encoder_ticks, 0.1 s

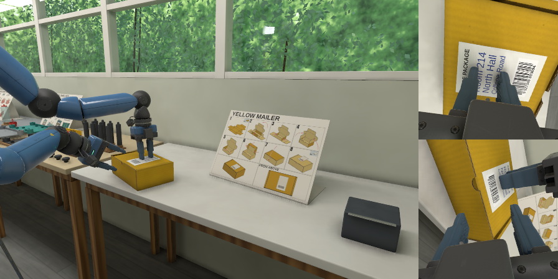R joints -50 -2 96 -49 -55 -23, 489 63 110, 86 7 -50, 50 -7 86, 60. L joints -12 33 63 4 -95 -80, 619 83 94, 1 -7 -100, -100 4 -2, 28. Torso joints 736. Base. Camera 112 -851 405, 66 72 -23, 74 -67 1
1475,2021,3145,1492,1418,1785,60,1908,2428,2765,2089,968,1143,28,736,0,0,2048

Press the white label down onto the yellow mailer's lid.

1514,1936,3275,1683,1426,1678,62,1904,2380,2865,2093,912,1150,28,735,0,0,2048
